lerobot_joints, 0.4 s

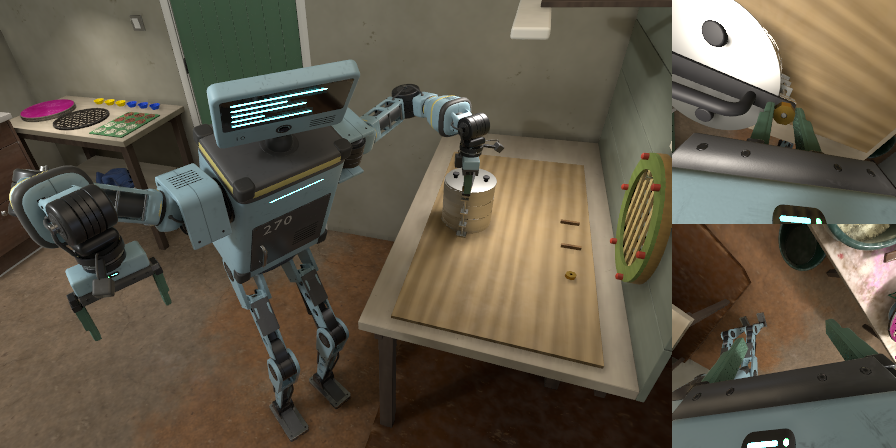R joints 23 122 17 94 124 -102 13, 379 -484 428, 0 0 -100, 0 -100 0, 110. L joints 94 109 -67 119 -83 91 -127, 291 547 208, 1 1 -100, 67 -74 0, 27. Torso joints 435. Base. Camera 1036 -499 973, -67 47 -58, 61 79 -7
{"right_j1.pos": 23.4, "right_j2.pos": 122.3, "right_j3.pos": 17.4, "right_j4.pos": 94.4, "right_j5.pos": 124.4, "right_j6.pos": -102.0, "right_j7.pos": 13.3, "right_grip.pos": 100, "left_j1.pos": 94.0, "left_j2.pos": 108.8, "left_j3.pos": -67.1, "left_j4.pos": 118.9, "left_j5.pos": -83.0, "left_j6.pos": 90.5, "left_j7.pos": -126.7, "left_grip.pos": 25, "t1.pos": 435.2, "forward.pos": 0.0, "left.pos": 0.0, "turn_left.pos": 0.0}

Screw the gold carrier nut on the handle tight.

{"right_j1.pos": 23.4, "right_j2.pos": 122.2, "right_j3.pos": 17.3, "right_j4.pos": 94.4, "right_j5.pos": 124.3, "right_j6.pos": -102.1, "right_j7.pos": 13.2, "right_grip.pos": 100, "left_j1.pos": 95.0, "left_j2.pos": 108.7, "left_j3.pos": -67.9, "left_j4.pos": 119.1, "left_j5.pos": -83.3, "left_j6.pos": 91.2, "left_j7.pos": -167.1, "left_grip.pos": 18, "t1.pos": 435.1, "forward.pos": 0.0, "left.pos": 0.0, "turn_left.pos": 0.0}
